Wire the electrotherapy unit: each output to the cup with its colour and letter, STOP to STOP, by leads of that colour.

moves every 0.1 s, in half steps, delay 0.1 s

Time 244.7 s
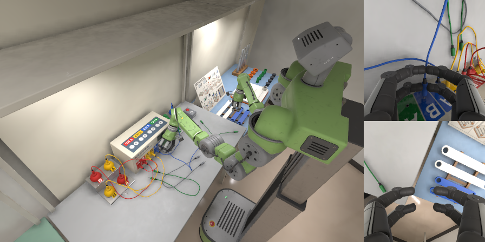C543 R608722523500600500518500598032t519476630i518524630m482524630r482475631e624677450 L480737431471587459450450429000t519508630i518496631m482491629r482511629e542676393

L485498510
L487498508
hold
hold
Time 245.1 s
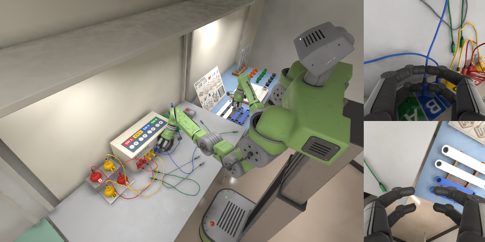C543 R608722523500600500518500598032t519476630i518524630m482524630r482475631e624677450 L478737432471587459450450429000t519508630i518496631m482491629r482511629e540675395

hold
hold
L498498498
L504498496
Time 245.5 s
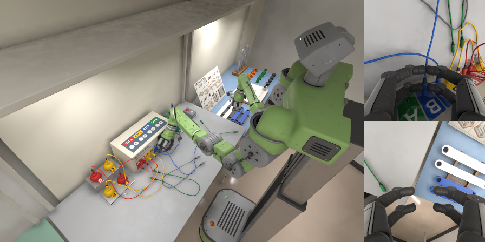C543 R608722523500600500518500598032t519476630i518524630m482524630r482475631e624677450 L478737432471587460450450429000t519508630i518496631m482491629r482511629e540675394

L504500496500498500500
L504498496
hold
hold
